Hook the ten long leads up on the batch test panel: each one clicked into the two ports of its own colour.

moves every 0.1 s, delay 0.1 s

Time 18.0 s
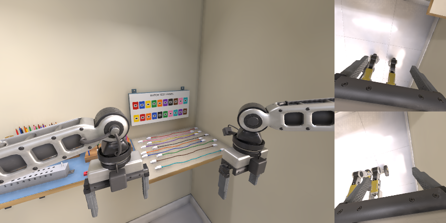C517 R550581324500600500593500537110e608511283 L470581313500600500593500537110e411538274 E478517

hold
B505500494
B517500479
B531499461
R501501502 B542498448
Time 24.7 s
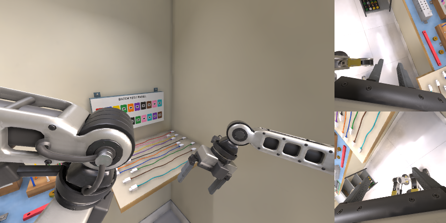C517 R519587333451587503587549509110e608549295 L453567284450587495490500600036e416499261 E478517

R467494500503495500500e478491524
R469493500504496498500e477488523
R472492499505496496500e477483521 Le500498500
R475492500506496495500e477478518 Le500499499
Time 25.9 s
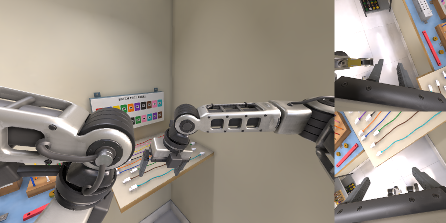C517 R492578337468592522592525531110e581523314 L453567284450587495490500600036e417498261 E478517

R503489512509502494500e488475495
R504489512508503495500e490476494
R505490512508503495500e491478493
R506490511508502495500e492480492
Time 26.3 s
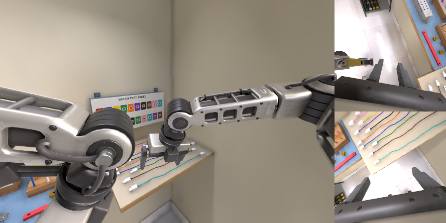C517 R494573342477591535594512531110e576512312 L453567284450587495490500600036e417498261 E478517

R506490510507502496500e494483493
R505491508505502497500e495486494
R504493507504502497500e495489495
R504495506503502498500e497492495
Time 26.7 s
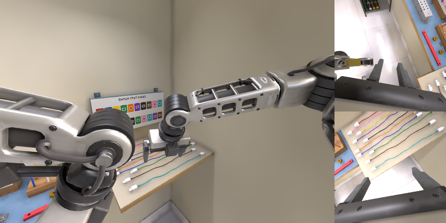C517 R496569346484588545596503529110e574504309 L453568284450587495490500600036e417498261 E478517

R503496504503501499500e498494496
hold
hold
R500500500
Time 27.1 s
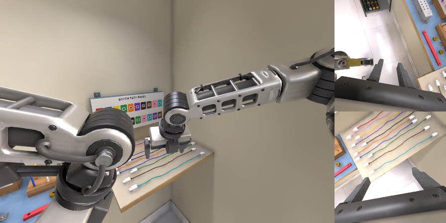C517 R497567348486586548596500527110e573501308 L453567284450587495490500600036e417498261 E478517

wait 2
B501500499
B508500495
B520500488
B532499481
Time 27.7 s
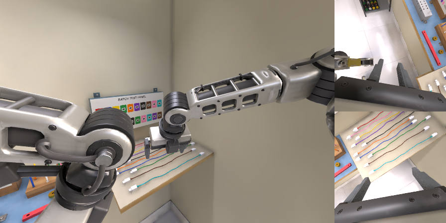C517 R497567348486586548596500527110e573501308 L453567284450587496490500600036e417498261 E478516

B543499475
B552499470
B559498465
R500501501 B563498462
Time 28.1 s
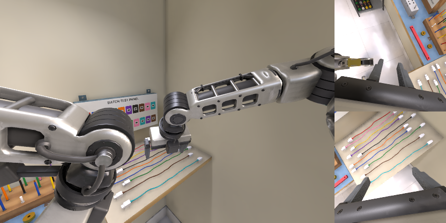C517 R497567348486586548596500527110e573501308 L453567284450587496490500600036e417498261 E478516

L501500501 B565498461
R501500500 B566498461
B564497462
B560497464
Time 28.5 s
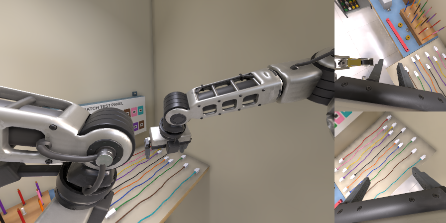C517 R497567348486586548596500527110e573501308 L453567284450587495490500600036e417498261 E478517

B553498468
B544499473
B535500479
R500499499 B524500485
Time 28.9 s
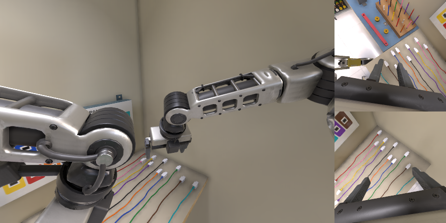C517 R497567348486587548596500527110e573501307 L453567284450587495490500600036e417498260 E478517

L500500499 B512500492
R499499499
hold
hold
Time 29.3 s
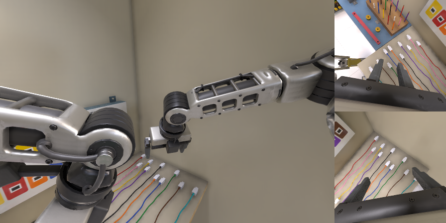C517 R497567348486587548596500527110e573501307 L453567284450587495490500600036e417498261 E478517

hold
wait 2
E503503
E522520
E552548
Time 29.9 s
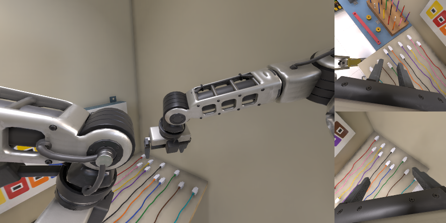C517 R497567348486587548596500527110e573501307 L453567284450587495490500600036e417498261 E478517

E583578
E601595
E598592
E574569
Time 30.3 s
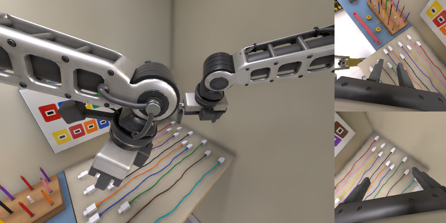C532 R531561345501587550600500499110e593495284 L471561296451587510519500598036e430492283 E494532

hold
hold
hold
hold
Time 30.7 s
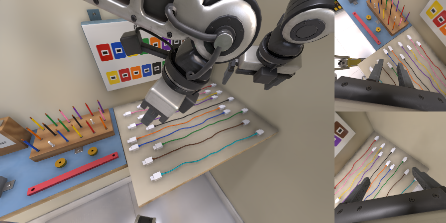C545 R560556335513587548596500474110e604490261 L489556302455587522543500590036e446487301 E508545

hold
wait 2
R500504509501501500460e499507508 L497504508501499501500
R500509518503503499460e498513516 L495509516501497503500
R501514527504504499460e492512521 L492513524501496504500
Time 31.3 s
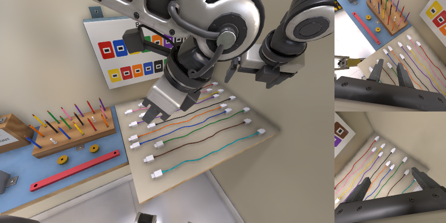C546 R560556336514586549596500473092e604491262 L489556304454586522543499590036e446487302 E509546

R501517534505505498467 L490516529502495505500
R501519539506506498500 L488519534503495505500
R501522543507507498500 L487521537503494506500
R502523546507507497500e479525531 L487522540502494507500
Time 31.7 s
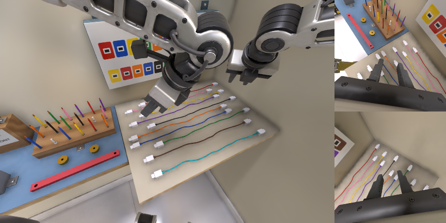C546 R561564350520582553594500465037e599496272 L485563316447582521536500593036e447492305 E509546

R502524548507507497500 L487523541502493507500
R502525548507508497500 L486524541503493507500
R502525547508508497500 L486524540503493508500
R502525544508507496500 L488524538502494507500
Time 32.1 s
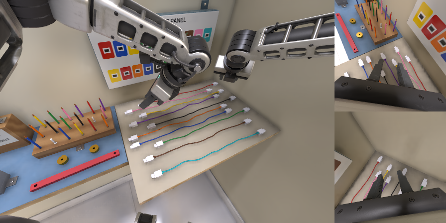C546 R562574370529576558589500455037e588507285 L480573333437576517526500597036e451501309 E509546

R502523541507506496500 L489523536501495507500
R501521536506506497500 L490521531501495506500
R501519531505505497500 L492519526502495505500
R501516524505504497500 L494516519502497504500
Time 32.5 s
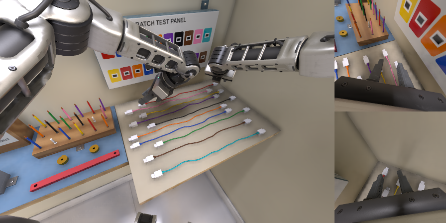C546 R563584387539569561584500446037e574521294 L475583348428568512517501599036e457513312 E509546

R501512516504503498500 L496513513501498503500
R501507508 L499507507
hold
L500501501500500500500
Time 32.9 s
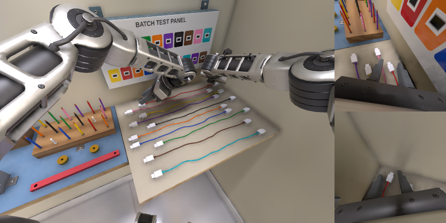C546 R564590394544564563582500442037e565531297 L473588354424564510513500599036e462520313 E509546

hold
hold
R499502501 L498508504
R497504501500501500500 L497516507
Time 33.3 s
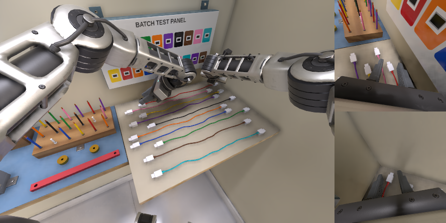C546 R564590394544564563582500442037e565531297 L473589355424564511514499599036e462520313 E509546

R495506502 L497520507
R495506502 L496519504
R495504501 L500511499
R495504500500501500500 L500506499
